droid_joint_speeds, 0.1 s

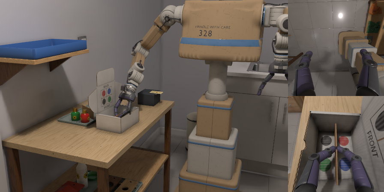R joints -18 43 -15 103 -1 -38 139, 376 -432 51, 67 -12 -73, -13 -99 4, 0, tips 0 -7 145, 0 7 146. L joints 93 52 -100 133 -83 -4 -99, 279 300 217, 0 0 -100, 0 -100 0, 126, tips 0 75 146, 0 -74 147. Torso joints 650. Base. Camera 1704 236 574, -89 -36 -27, -37 93 0

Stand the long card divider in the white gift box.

[0.00, 0.00, 0.00, 0.00, 0.00, 0.00, 0.00, 1.00, 0.000, -0.049, 0.019, 0.000, 0.086, 0.030, 0.00, 0.00, 0.00, 0.00, 0.00, 0.00, 0.00, 0.00, 0.000, 0.000, 0.000, 0.000, 0.000, 0.000, 0.000, 0.000, 0.000, 0.00]
